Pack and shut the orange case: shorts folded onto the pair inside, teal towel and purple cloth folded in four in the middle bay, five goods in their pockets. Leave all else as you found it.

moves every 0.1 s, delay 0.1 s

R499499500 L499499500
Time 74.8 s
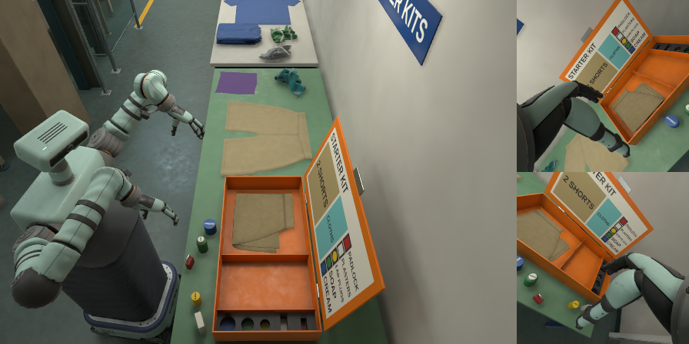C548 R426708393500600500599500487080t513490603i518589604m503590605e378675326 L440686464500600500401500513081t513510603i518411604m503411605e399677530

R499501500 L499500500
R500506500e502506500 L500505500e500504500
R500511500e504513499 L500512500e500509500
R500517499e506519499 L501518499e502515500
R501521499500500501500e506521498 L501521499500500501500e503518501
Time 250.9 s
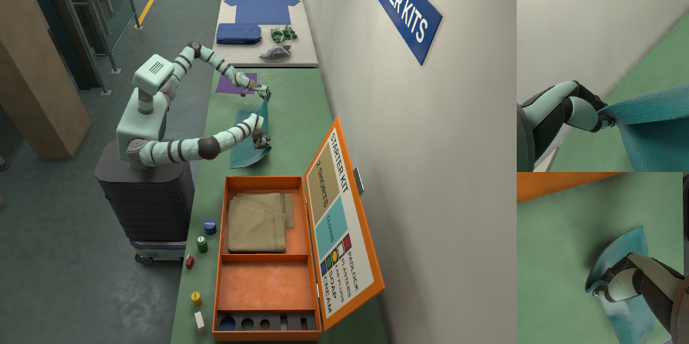C548 R513777547568562540436576492000t511534604i518539604m503542605e452715479 L515779650542591500409542499000t512470605i518458605m503459606e413714671

hold
hold
hold
hold
R492500498501500499500 L492499500500500498500
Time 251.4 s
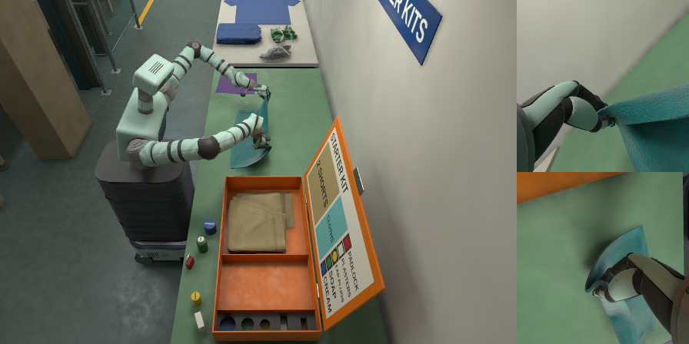C548 R513777547568562540436576492000t511534604i518539604m503542605e452715479 L515779650542591500409542499000t512470605i518458605m503459606e413714671

R484502497502500497500 L485501501500500496500
R480503497502501496500 L481502501500500495500
R478505496502500496500e495494488 L480503501500500494500
R477507496501499497500e496495491 L480505501500500495500
R477508497501499497500e496496492 L479506501500500495500
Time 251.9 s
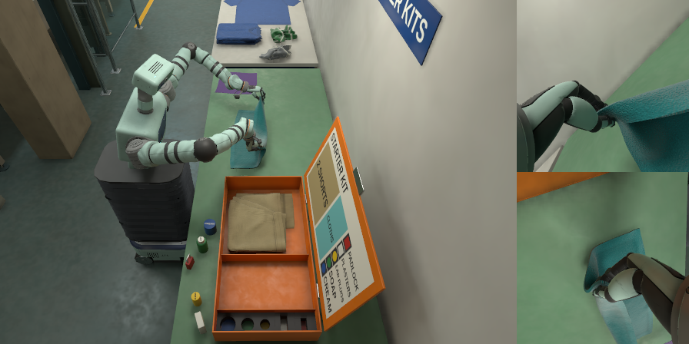C548 R504779546572556542441580495000t511534604i518539604m503542605e450712473 L507781651550587501413550499000t512470605i518458605m503459606e406718675

R477510497500499497500 L478508501500500495500
R476511497499499497500 L477509501500500495500
R475511498500499496500 L477510501500500496500
R475511497500498496500 L477510500500500496500
R476511497 L478509500500501496500
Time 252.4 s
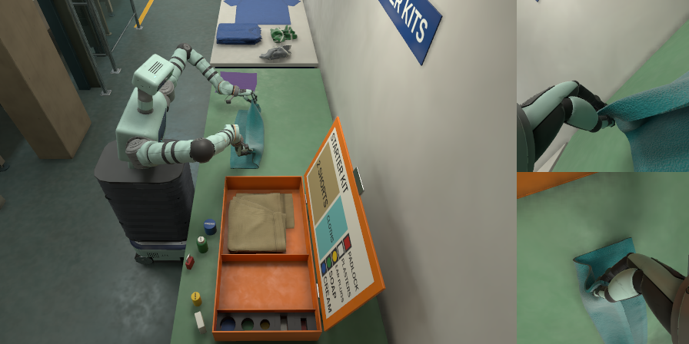C548 R491785545575551543447584494000t511534604i518539604m503542605e448709469 L495787652557582501418557499000t512470605i518458605m503459606e398721679

R478511498500499498500 L479509500
R479511498500499498500 L481509500500500499500
R481511498499499498500 L482509500500500498500
R483510498 L484508500
R485507498500499499500 L486506500500500499500
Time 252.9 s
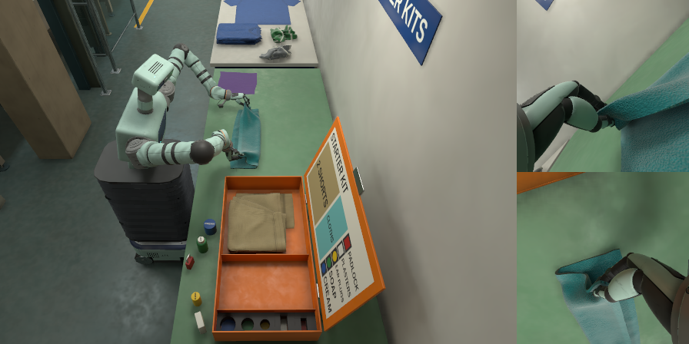C548 R480792544576548544450586492000t511534604i518539604m503542605e448711468 L484793652561579500421561499000t512470605i518458605m503459606e393722680

R491504499500499499500e501500502 L492503500
Re501500503 L497500499
R499499499
hold
hold
hold
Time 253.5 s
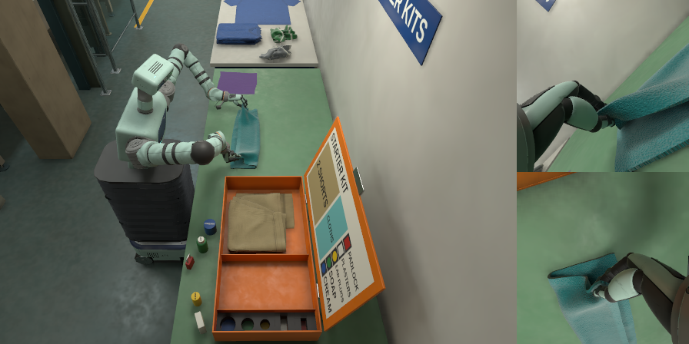C548 R477794544576547545451587491000t511534604i518539604m503542605e448712469 L482795652561579500421561499000t512470605i518458605m503459606e392723680

R496498497 L496497501
R493498494 L494497502
R490498493500500499500 L493498502
R490499493 L492498502
R490499494 L491498503
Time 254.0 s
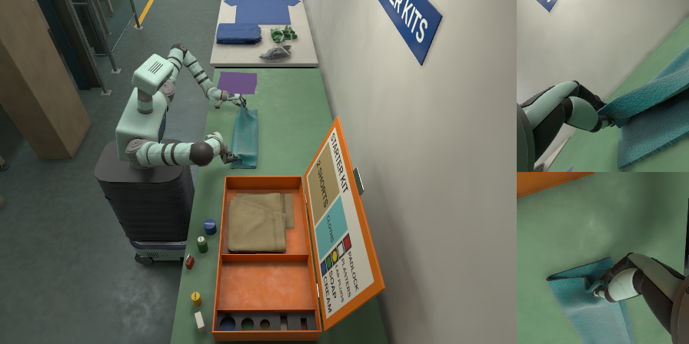C548 R474794542576547545452587492000t511534604i518539604m503542605e448711467 L480794653561579500421561499000t512470605i518458605m503459606e390722680

R490500494 L491499502
R490502495499499499500 L490500501
R491504497498499499500 L490502501
R492505498498499499500 L491503500
R493505498 L493504500
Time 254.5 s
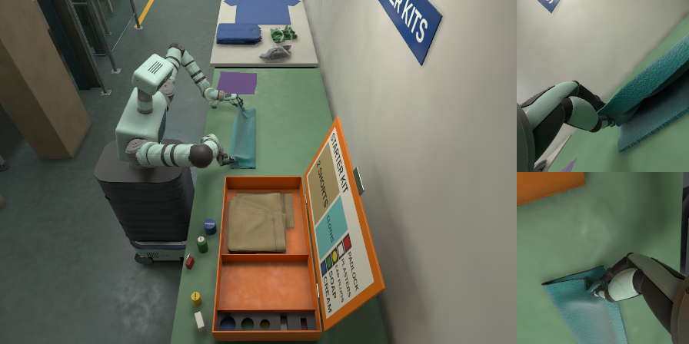C548 R470795540576547544453587489000t511534604i518539604m503542605e448712465 L475795655561579500421561499000t512470605i518458605m503459606e387721680

R496503498 L495502500
hold
hold
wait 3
R503499499t508540473i497476484m502485491 L504499500t507457473i496529482m502516490
R507499499500499500500t506528485i498487493m501495496 L507500500t505469485i498517491m501506495
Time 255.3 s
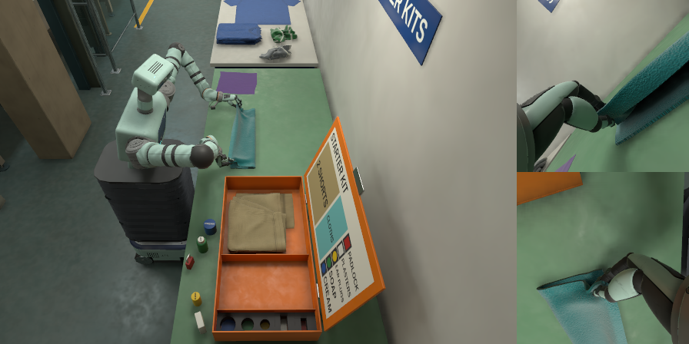C548 R469797539576547544453587489000t511534604i518539604m503542605e448714466 L473797655561579500421561499000t512470605i518458605m503459606e387721680

R503498497t503499498i500513502m500514500 L505500502t502498498i500493500m500485500
R497497494t502477500i500527501m501527500 L503498505501500501500t501520500i500478501m500476500
R492495491t503471500i500532500m501525499 L501496508501500502500t501524499i500474499m501473499
R489494490t503471500i499526498m501519499 L499494509500500502500t501525499i500474498m501480498
R488493490t500487500i500512499m500507500 L499493510500500503500t500511499i500487499m501490499
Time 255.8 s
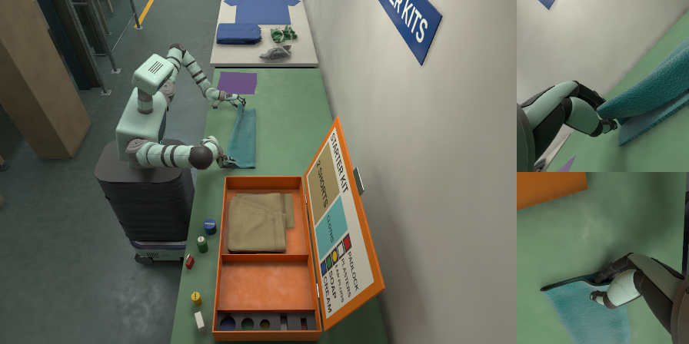C548 R469796537576547545453587488029t512520605i518560606m503564606e447713463 L476797657560580501420560500029t513482605i518441606m503438606e388721680

R487493491500501501500i500502500m500502500 L500493511500500504500i500496500m500497500
R486493491501502502500t499501500 L499492511500500504500
R486492491501501502500 L499490512500500504500t500499500
R486491491501501502500 L499488512500500505500
R487491492501501502500 L498487511500499505500
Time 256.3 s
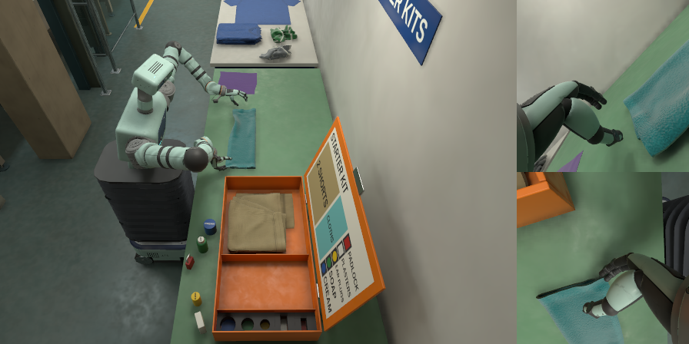C548 R463793533576548544451587490051t512507604i518571605m504571605e444710458 L476794663555584500416555500051t513493604i518429605m504429605e382719680

R490490494502501502500 L499486509500499504500
R493489496502502503500 L499487508500500504500
R496489498502504505500 L499487507501500505500
R498489500504506506500 L500486506501500505500
R499488500505507507500 L500486505500500505500
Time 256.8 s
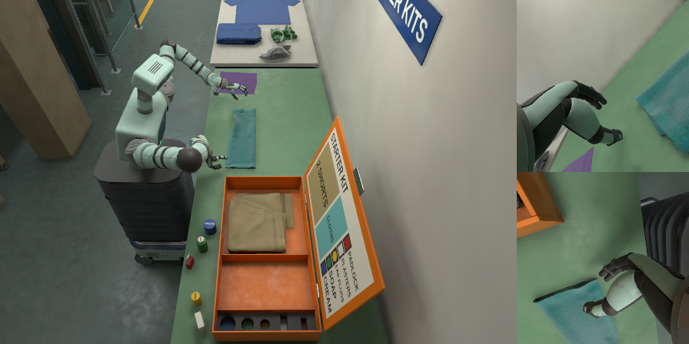C548 R458788530574551543445584495050t512508604i518571605m504571605e439706454 L475788669546589501411546499050t513492604i518429605m503429605e377716679

R500487500504507507500 L499486504500500505500
R500487501504506507500 L499485505500500505500
R500487501504506507500 L499485504500500504500
R500488501504506506500 L499485503500500504500
R500488502504506506500 L499485503500500504500
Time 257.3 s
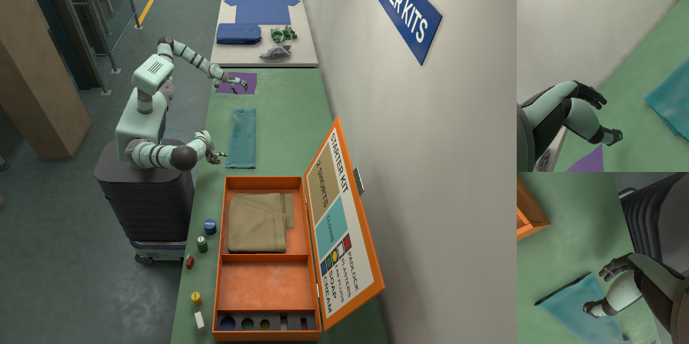C548 R458782530572558538435575509050t512508604i518571605m504571605e435702451 L475781672537593501407537499050t513492604i518429605m503429605e375710677

R500488502503506506500 L499485502500500504500
R501488502503506506500 L500485501500500503500
R501488503503505505500 L500487500500500503500
R501488504503505505500 L499487500500500503500
R500489504503505505500e499497501 L499487500500500503500
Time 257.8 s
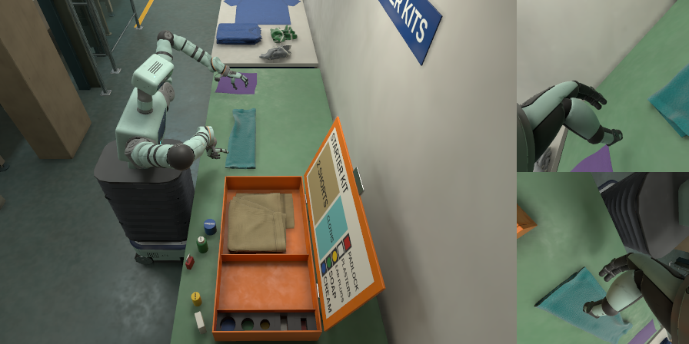C548 R458776532569564533428567521050t512508604i518571605m504571605e433699451 L476774674530595501405530499050t513492604i518429605m503429605e378700671

R500490504503504504500e499496501 L499488499500500503500
R500493502e499497500
hold
hold
hold
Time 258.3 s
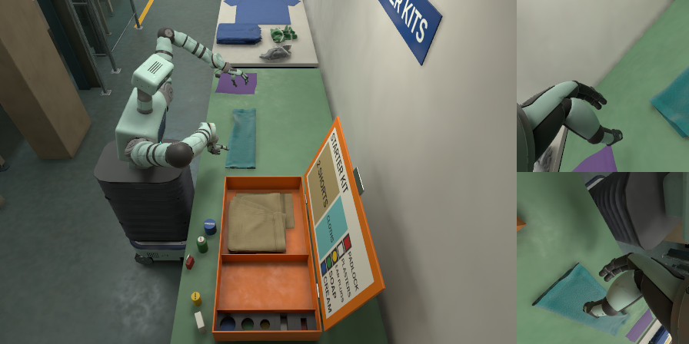C548 R459772533567567532426561528050t512508604i518571605m504571605e432697451 L476770674526597500403526499050t513492604i518429605m503429605e381694667

R500499500502503502500t500498500i500503500m500502500
R500499502503507504500t500492500i500508500m500508500
R501499503503508504500t500487500i500513500m500513500
R502499504503508504500t500484499i500513500m500517500 L499498499
R501499505503509505500i500509499m500512500
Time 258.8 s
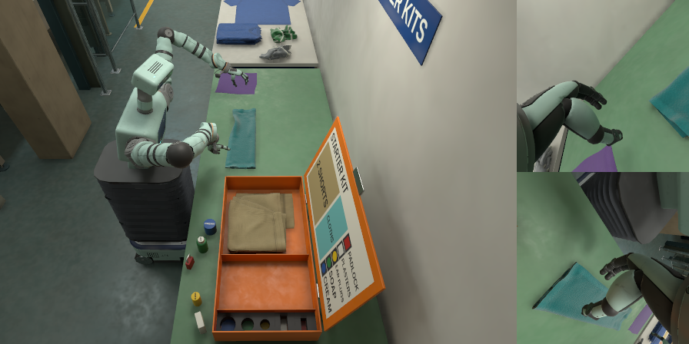C548 R459772534567569529426557534059t512504604i518575605m504575605e433698452 L476770674526596500404526499050t513492604i518429605m503429605e381694667

R501499506503509505500i500506499
R502499507504509505500
R503499508504510505500
R503499509504511506500
R503499511505511506500
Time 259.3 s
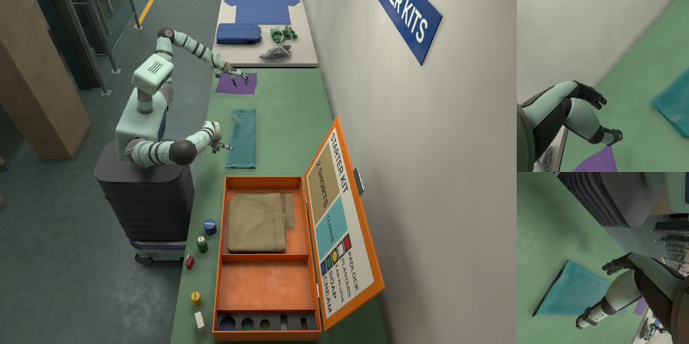C548 R461773538564574521429547552080t512490603i518588605m503589605e435697455 L476770674526596500404526499050t513492604i518429605m503429605e381694667

R504500512505511506500
R504500513504511506500e506497514
R504500514504512506500
R505501515505512506500
R505501516505512506500
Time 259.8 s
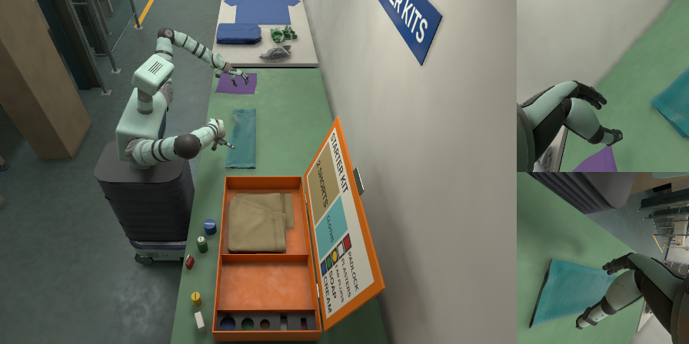C548 R464774546558580513437533571080t512490603i518588604m503589605e438696462 L476770674526596501404526499050t513492604i518429605m503429605e381694667

R505501517505512507500
R506501518505512507500
R506501519505513506500
R506501520505513506500e505496523
R505502520505512507500e505498523
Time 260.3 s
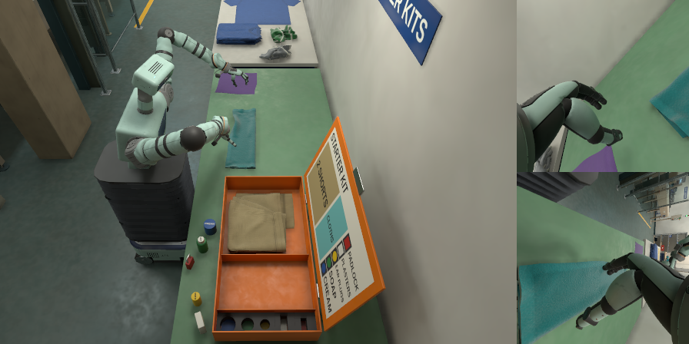C548 R467775556549587508453519586080t512490603i518589604m503589605e442695472 L476770674526596501404526499050t513492604i518429605m503429605e381694667

R506502520506512507500
R507502520505513506500
R507502520505512506500
R506503520505512506500
R506503521504511507500
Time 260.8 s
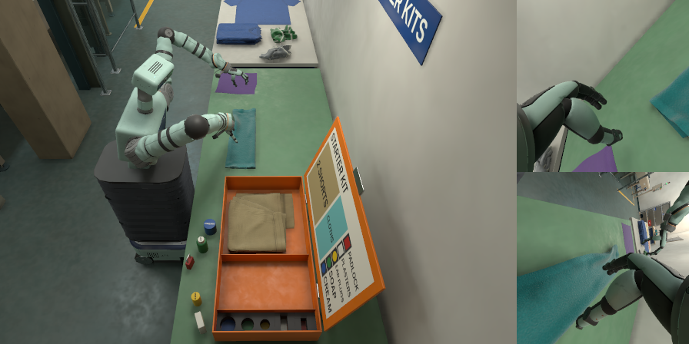C548 R471777568539592505474505596080t512490603i518589604m503589605e443694486 L476770674526596501404526499050t513492604i518429605m503429605e381694667

R507503522503509508500
R509505525501507510500
R510508529500506511500
R510511531500505511500
R510512530500504511500e510536527
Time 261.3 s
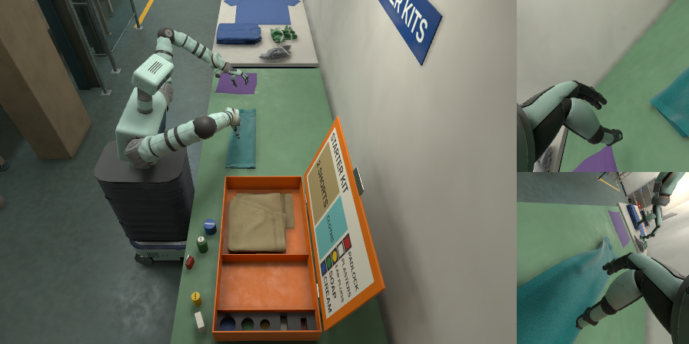C548 R475781580524597503489500599080t512490603i518589604m503589605e449705496 L476770674526596501404526499050t513492604i518429605m503429605e381694667

R508514526500504511500e507536526
R505515522500504510500e506540521
R504516515500503507500
R503518508500502505500
R501522504e501529507
